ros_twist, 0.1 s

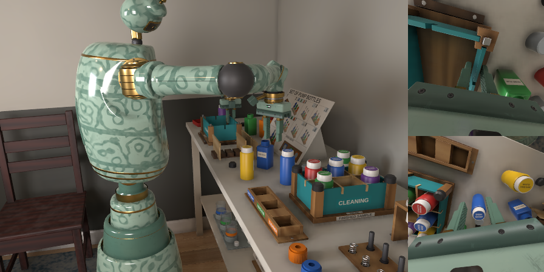R 498 -215 991, -1 0 -100, -50 86 0, 40. L 538 533 877, 0 0 -100, 100 0 0, 20. Base. Camera 79 -1315 1325, 16 95 -27, 98 -17 -4

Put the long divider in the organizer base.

right_twist: {linear: {x: 0.000, y: 0.000, z: 0.000}, angular: {x: 0.00, y: 0.00, z: 0.00}}
right_gripper: {position: 0.040}
left_twist: {linear: {x: 0.002, y: 0.000, z: 0.031}, angular: {x: 0.00, y: 0.00, z: 0.00}}
left_gripper: {position: 0.020}
cmd_vel: {linear: {x: 0.000, y: 0.000}, angular: {z: 0.00}}
